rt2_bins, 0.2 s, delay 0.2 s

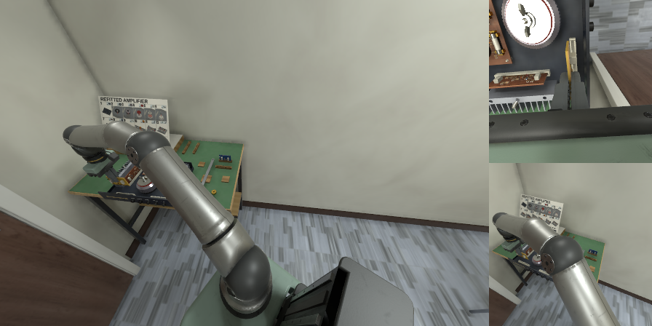R 712 55 137, -1 0 -100, -50 87 0, 2. Camera -18 85 687, 43 -57 -70, -80 -60 0

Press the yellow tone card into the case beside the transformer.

0 128 129 110 128 128 128 254
